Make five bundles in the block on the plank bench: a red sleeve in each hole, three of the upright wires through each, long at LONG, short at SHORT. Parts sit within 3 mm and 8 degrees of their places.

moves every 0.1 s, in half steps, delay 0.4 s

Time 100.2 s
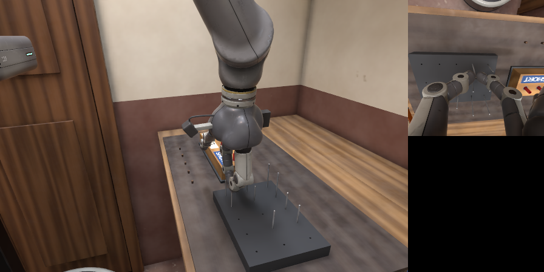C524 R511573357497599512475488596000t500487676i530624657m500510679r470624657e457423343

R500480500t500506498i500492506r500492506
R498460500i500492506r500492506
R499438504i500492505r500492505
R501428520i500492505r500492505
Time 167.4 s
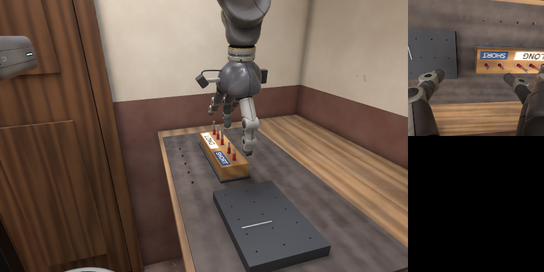C524 R517559388497600509475491597112t500428676i530620661m500564678r470624658e456417360

R498504444496500501500t500509500m500487484
R498506444496500499500t500510500m500488487
R499506446496500499500t500510500m500489492
R496504444t500511493m500490497
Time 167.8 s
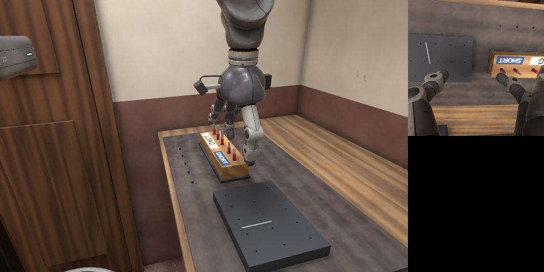C524 R517560377498600507475493597091t500436676i530620661m500550678r470624658e455416355

R496504444498500500500t500512488m500489499
R498504444496500499500t500512484m500488499
R499504446t500512487m500495500
R497504450t500509492m500495500
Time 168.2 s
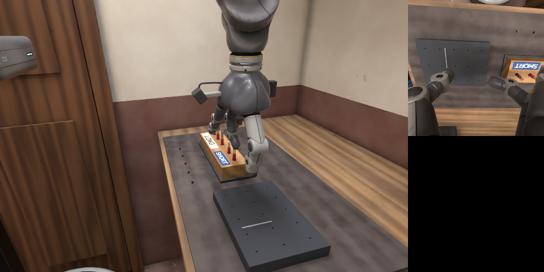C524 R517561364499600504475496597064t500446676i530620661m500533662r470624658e455416350

R498504458498500500500t500507497m500498500
R500504468t500506500
R501502480t500505501
R500500486t500507501
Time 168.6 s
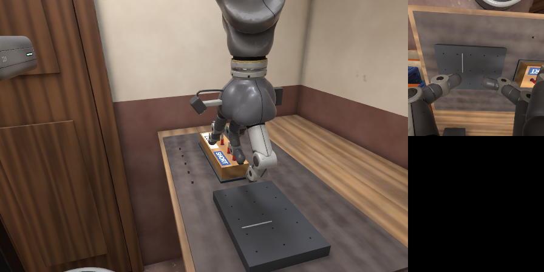C524 R516562352500600502475498597035t500462663i530620661m500520660r470624658e454417345

R499500492t500506500
Rt500506500
Rt500505500
Rt500500499m500499500
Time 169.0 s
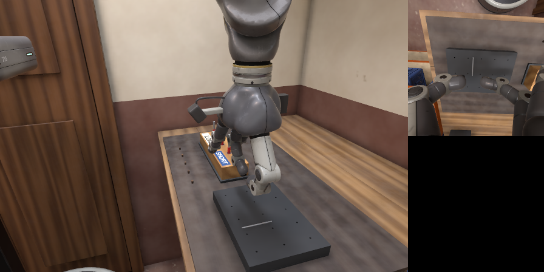C524 R516563343499600501475499597023t500471657i530620661m500517660r470624658e453418341

R500502500t500502500
R500518500t500501499i500504496m500498499
R500538500t500503499i500502498m500495498r500498502
R500562500t500501500i500505496m500499500r500501499
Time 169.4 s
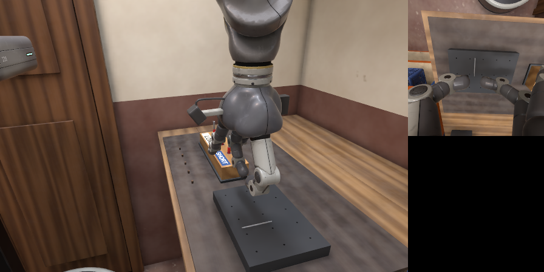C524 R516563342500600501475499597016t500478658i530620661m500517660r470624658e453418341

R500580500t500501500i500503497m500502501
R500570500i500505496
R500546500498500498500i500505496
R500520500t500501500i500505496
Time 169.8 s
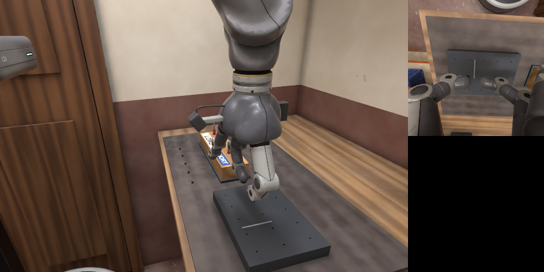C524 R516566342500600501475499597014t500479658i530619662m500516659r470624658e455421341

R498506500i500503497
hold
Ri500502498
R500500500i500504496
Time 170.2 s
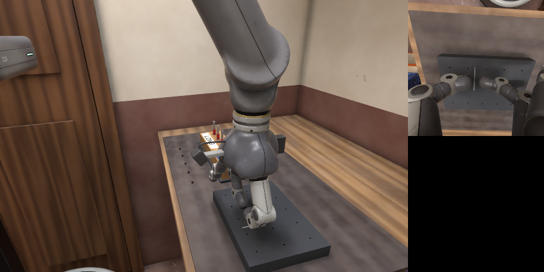C524 R516582342499600500475500597013t500480658i530621660m500517660r470623658e461431340

R500510500
R500520500
R502524500i500504496
R500526500
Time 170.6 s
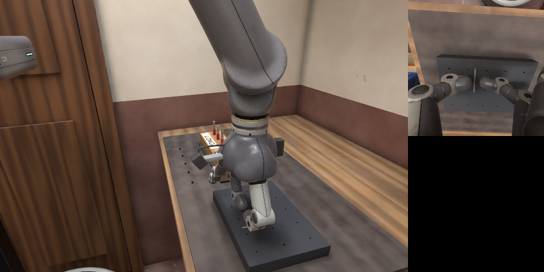C524 R516583342500600500475500597013t500481658i530621660m500517660r470623658e461432341

R500526500
R500522500
R500512500
hold
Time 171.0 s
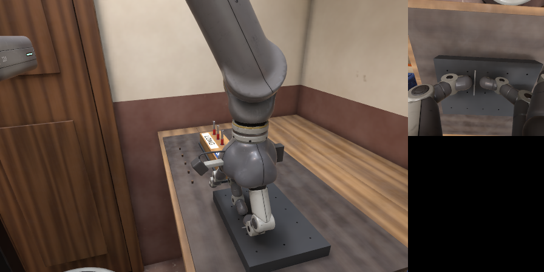C524 R516587342500600500475500597013t500481658i530622659m500517660r470623658e463434341

Rt500504501i500503497m500497501
Rm500496501
Rt500504500m500495500
Rt500504500m500495500
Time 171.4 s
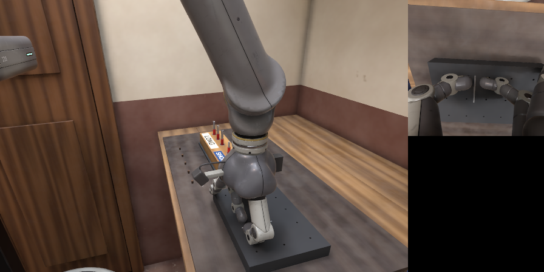C524 R516591342500600500475500597012t500481657i530622659m500517660r470623658e464438341

Rt500504500m500495500
R498502500m500495500
Rt500504500
Rt500504500
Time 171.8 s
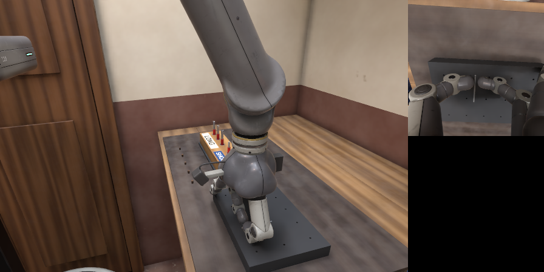C524 R516591342500600500475500597005t500485658i530621660m500513660r470623658e464438341

Rt500500499i500503497m500498499r500501499
Rt500502498i500499500m500495497r500498502
Ri500496503m500494497r500494505
R500494500i500494505r500492506
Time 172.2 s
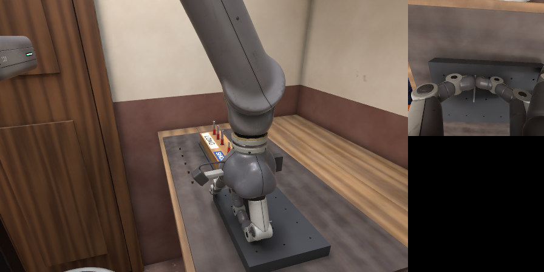C524 R516591341500600500475500597000t500488658i530621660m500508660r470623658e464438341

R500486498i500494505r500492506
R500484498i500495503r500495504e497486508
R500482500i500497502r500499501e497484510
R502478502i500498501e495482507
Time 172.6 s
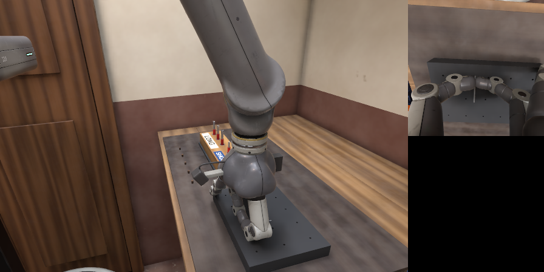C524 R516591342500600500475500597000t500488657i530619662m500508659r470621661e464438340

R500472500i500495503e490478503
R500460500e486470502
R500454500i500495503e482466500
R500468500i500495503e488478500
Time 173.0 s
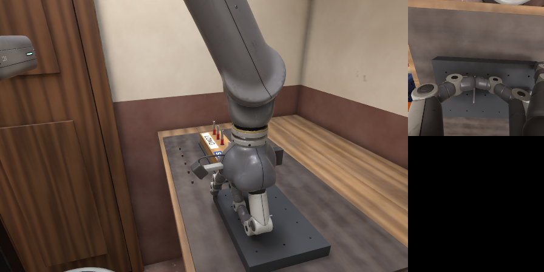C524 R516587342500600500475500597000t500489657i530611668m500506659r470610669e463435341

Re496494501
R500500500
hold
R500498500i500498501r500499500
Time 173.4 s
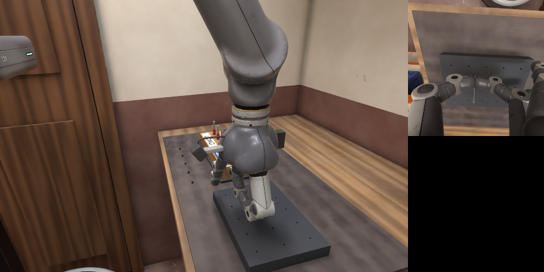C524 R516579342500600500475500597000t500489657i530607670m500506659r470611668e460429341

R500488500
R500472500
R500448500i500498500r500495503
R500428500r500493504
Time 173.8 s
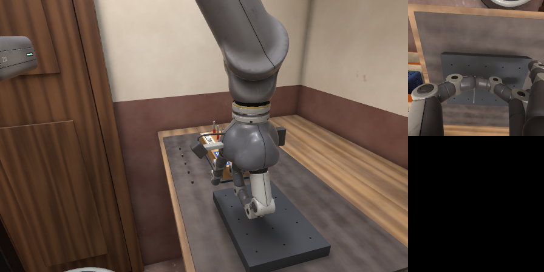C524 R516578342500600500475500597000t500489657i530603673m500506659r470611668e459428342

R500420500
R498424500
R500442500r500496502
R500464500
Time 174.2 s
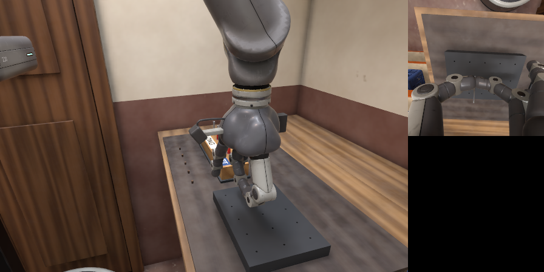C524 R516571342500600500475500597000t500489657i530601673m500506659r470609669e457423342

R500484502499492496500
R499496504499482490500
R499498506496476486500
R497498508496476486500
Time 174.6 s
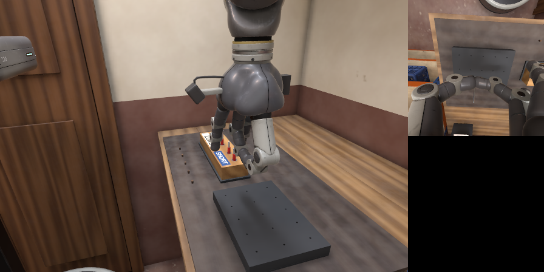C524 R516554341500600500475500597000t500489657i530600673m500506659r470602673e450413342

R498498512494476487500
R500498512494474487500
R498498514492474487500
R498498516492474485500
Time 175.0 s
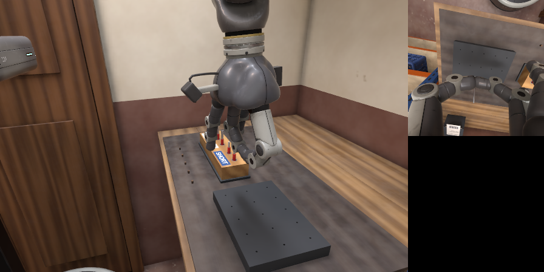C524 R516553343508600498462505592000t500489657i530600673m500506659r470600674e447409342

R499498520492474485500
R499496520490474485500
R499496522488472484500
R500498526488472485500
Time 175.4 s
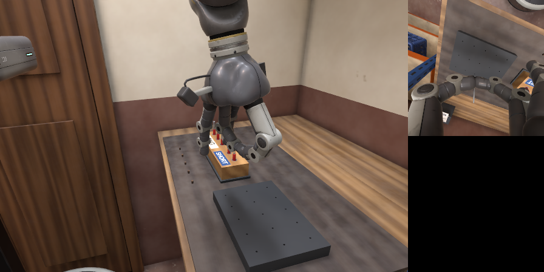C524 R516553345519598496445514582000t500489657i530600673m500506659r470600674e444406345

R500496526488476485500
R499496524486478488500
R497498525486478488500
R499498522486478488500
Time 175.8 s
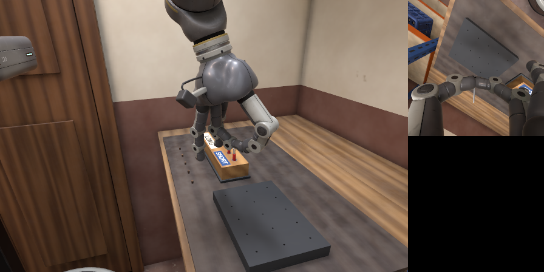C524 R516552349530595494433526570000t500489657i530600673m500506659r470600674e443402353

R501496522484476488500e496510593
R499496524482474486500e494514594
R500496526480474485500e492524604
R500498528478474485500
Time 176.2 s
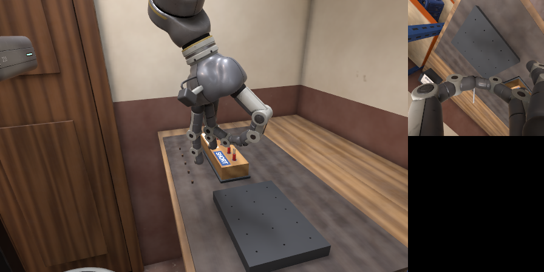C524 R516551356542590492424540551000t500489657i530600673m500506659r470600674e443401372

R500498528478474485500
R500496526478476483500
R499498524476476483500
R500498526474476485500
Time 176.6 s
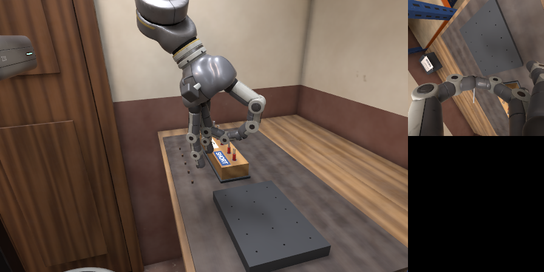C524 R516550361553584490421554529000t500489657i530600673m500506659r470600674e441404393

R500498528474478485500
R500500526474478485500
R500500526474478485500
R500500528472480486500
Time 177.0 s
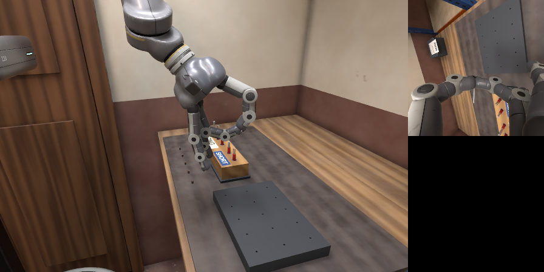C524 R516549367565575487424566502000t500489657i530600673m500506659r470600674e437413414

R500500526472482486500e452578579
R500500526472482486500e447580574
R500500526470482486500e443586568
R500500526470484486500e436590563
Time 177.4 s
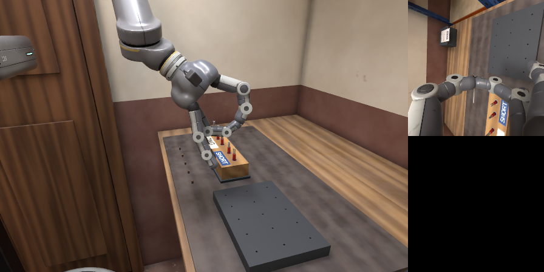C524 R517548373575565486434571476000t500489657i530600673m500506659r470600674e430426433

R500500526470486486500e429596558
R500500526470486486500e426598550
R500500526470486486500e425600540
R500500526468488488500e423594531
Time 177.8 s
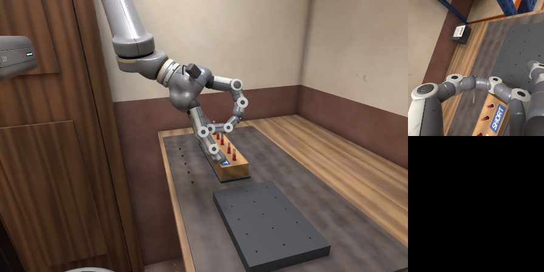C524 R517547379583553484446569451000t500489657i530600673m500506659r470600674e418443449

R500500528468490488500e426588522
R495496509498500500500 B500500500
hold
R498498512500500498500
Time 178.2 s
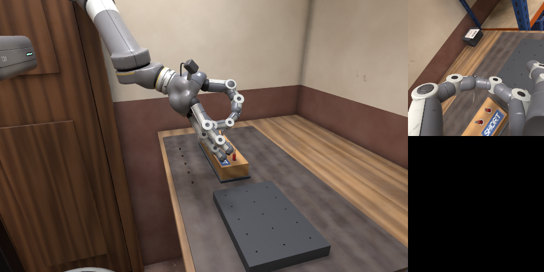C524 R518547384590541482459560431000t500489657i530600673m500506659r470600674e403463459

R498500512
hold
R497498508
Rt500501499m500497498e515480494
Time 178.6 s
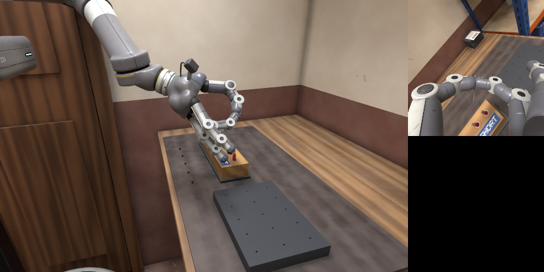C524 R518547384590540482460558429000t500489657i530600673m500506659r470600674e400467461

R497498510t500500499m500498498e523466491
R501500510t500501500i500500501m500497498
Rm500498498
Rm500497498
